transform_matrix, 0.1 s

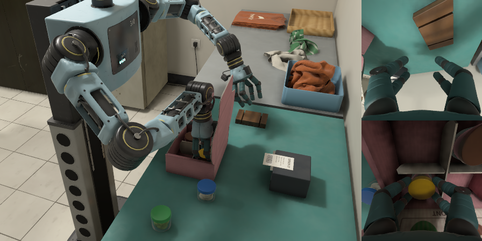R 398 -41 61, 14 0 -99, 1 100 0, 38, tips 19 -27 131, 19 27 131, -19 28 131, -19 -28 131. L 492 251 122, 52 -24 -82, 43 90 0, 50, tips 19 33 131, 19 -33 131, -19 -33 131, -19 33 131. Base. Camera 595 -898 767, -26 79 -55, 95 32 0
right matrix: -0.991 0.008 0.135 0.398 0.007 1.000 -0.002 -0.041 -0.135 -0.001 -0.991 0.061; gripper: 0.038; thumb: 0.019 -0.027 0.131; index: 0.019 0.027 0.131; middle: -0.019 0.028 0.131; ring: -0.019 -0.028 0.131
left matrix: -0.740 0.428 0.519 0.492 0.352 0.904 -0.244 0.251 -0.573 0.002 -0.819 0.122; gripper: 0.050; thumb: 0.019 0.033 0.131; index: 0.019 -0.033 0.131; middle: -0.019 -0.033 0.131; ring: -0.019 0.033 0.131
base: 0.000 0.000 0.000

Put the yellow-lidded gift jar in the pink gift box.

right matrix: -0.991 0.007 0.137 0.398 0.007 1.000 -0.001 -0.041 -0.137 0.000 -0.991 0.054; gripper: 0.023; thumb: 0.019 -0.019 0.129; index: 0.019 0.013 0.127; middle: -0.019 0.012 0.127; ring: -0.019 -0.013 0.127
left matrix: -0.740 0.428 0.519 0.492 0.352 0.904 -0.244 0.251 -0.573 0.002 -0.819 0.121; ring: -0.019 0.033 0.132
